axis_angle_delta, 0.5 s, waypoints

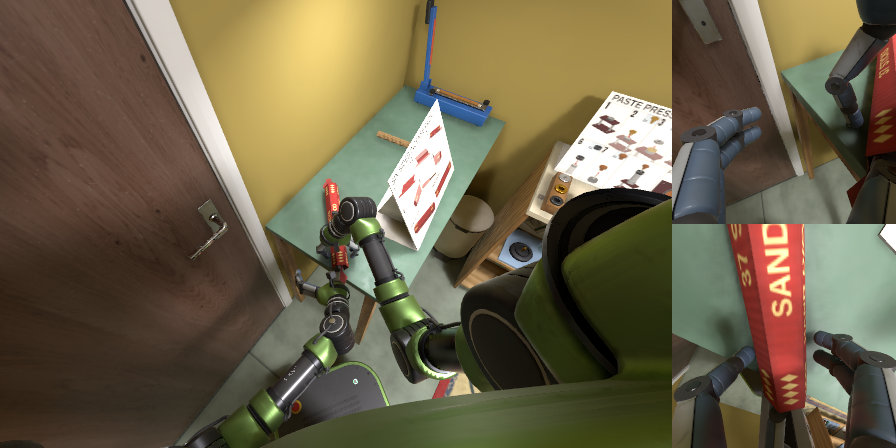R 479 -176 843, -3 -12 -99, -25 -96 12, 64, tips 0 -41 145, 12 40 146, -12 40 147. L 447 -65 856, 88 35 -31, 25 -92 -30, 121, tips 0 105 125, 12 -33 147, -12 -33 147. Base. Head -20 57. Camera 94 -23 1660, 51 -19 -84, -34 -94 0

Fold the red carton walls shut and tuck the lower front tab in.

right position: 0.1 0.0 -0.1; rotation: 0.53 0.85 -0.04 0.1; gripper: 4.5; thumb: 0.0 1.0 0.0; index: 0.0 -1.0 0.0; middle: 0.0 -1.0 0.0
left position: 0.0 0.5 -1.2; rotation: 0.97 0.20 0.10 5.8; gripper: 11.6; thumb: 0.0 -0.4 0.4; index: 0.0 0.0 0.0; middle: 0.0 0.0 0.0
base: 0.0 0.0 0.0
head: -0.1 0.0
